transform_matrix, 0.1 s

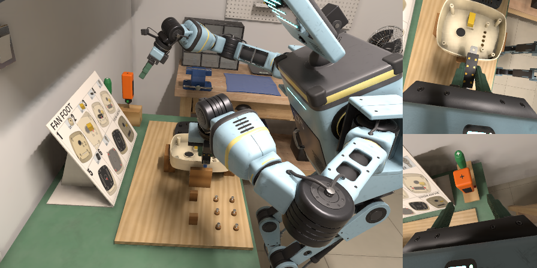R 674 -345 1035, 52 -4 -85, -8 -100 0, 76. L 457 124 965, -4 -48 -87, -100 6 1, 23. Base. Camera 572 849 1450, -11 -86 -50, -99 8 9
right matrix: 0.848 -0.085 0.522 0.674 -0.073 -0.996 -0.043 -0.345 0.524 -0.002 -0.852 1.035; gripper: 0.076
left matrix: -0.052 -0.998 -0.037 0.457 -0.873 0.063 -0.483 0.124 0.485 0.008 -0.875 0.965; gripper: 0.023
base: 0.000 0.000 0.000

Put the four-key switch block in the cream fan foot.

right matrix: 0.848 -0.085 0.523 0.674 -0.073 -0.996 -0.042 -0.345 0.524 -0.002 -0.852 1.035
left matrix: -0.052 -0.998 -0.037 0.438 -0.870 0.064 -0.488 0.076 0.490 0.007 -0.872 0.965; gripper: 0.000
